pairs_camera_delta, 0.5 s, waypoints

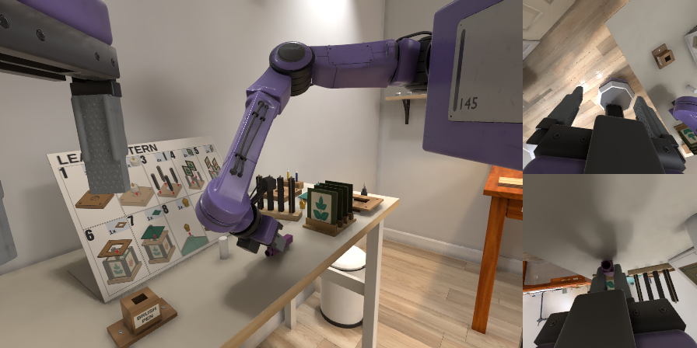R 32 157 595, 47 50 73, -81 -9 58, 17. L -120 14 156, 5 97 22, -2 -22 98, 94. Base. Camera 319, -5 -97 -22

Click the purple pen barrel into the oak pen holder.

R: position x=-66 y=-63 z=-68 rotation rx=-25.0 ry=-0.6 rz=+19.8 grip=-17 | L: position x=+1 y=+0 z=+0 rotation rx=+0.0 ry=+0.0 rz=+0.1 | base forward=+0 left=+0 turn_left=+0.0
